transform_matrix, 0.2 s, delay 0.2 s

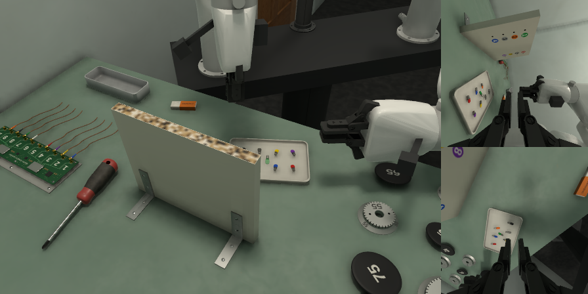R 456 -363 944, 16 -6 -99, -98 6 -17, 12. L 593 -218 917, -21 -98 0, -17 3 99, 10. Camera 997 -475 1339, -70 10 -71, 20 98 -6
right matrix: -0.066 -0.984 0.163 0.456 -0.997 0.058 -0.055 -0.363 0.045 -0.166 -0.985 0.944; gripper: 0.012
left matrix: 0.962 -0.169 -0.213 0.593 -0.210 0.033 -0.977 -0.218 0.172 0.985 -0.003 0.917; gripper: 0.010

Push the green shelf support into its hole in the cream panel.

right matrix: 0.580 -0.772 0.260 0.511 -0.782 -0.617 -0.087 -0.339 0.227 -0.153 -0.962 0.898
left matrix: 0.962 -0.169 -0.213 0.593 -0.210 0.034 -0.977 -0.218 0.173 0.985 -0.003 0.917
